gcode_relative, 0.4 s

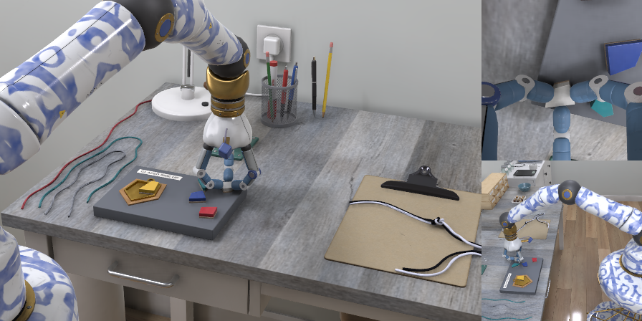R 649 -135 782, 1 0 -100, 25 97 0, 19, tips 0 -17 133, 15 9 133, -15 8 133. Base. Camera -585 -537 1483, 86 26 -45, 30 -95 1

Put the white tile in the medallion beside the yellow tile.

G91 G1 X0.0 Y0.0 Z0.0 A0.0 B0.0 C0.0 S3.4
M100 (thumb) 0.0 -1.2 -1.4
M100 (index) -2.2 -1.1 -1.7
M100 (middle) 0.9 -0.6 -1.6
